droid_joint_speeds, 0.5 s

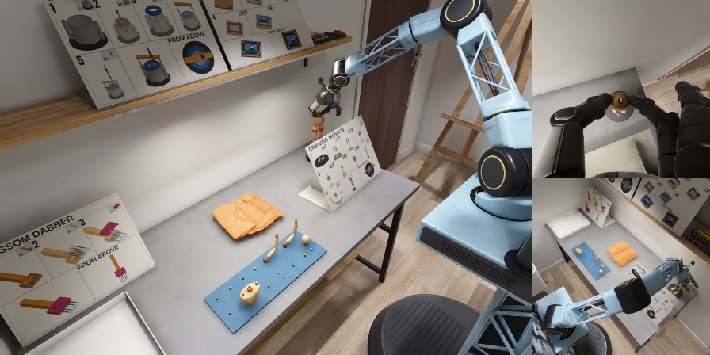R joints 39 46 42 92 109 -31 -32, 921 -174 261, 54 -15 -83, -28 -96 0, 26, tips 0 -27 176, 30 97 176, 0 22 178, -30 98 175. Torso joints 517. Base. Camera -63 919 880, 66 -49 -57, -63 -78 -6

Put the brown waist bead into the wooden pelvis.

[0.00, 0.00, 0.00, 0.00, 0.00, 0.00, 0.00, 0.78, 0.000, -0.013, 0.001, 0.000, 0.000, 0.000, 0.000, 0.015, 0.001, 0.000, -0.003, 0.000, 0.000, 0.000, 0.000, 0.000]
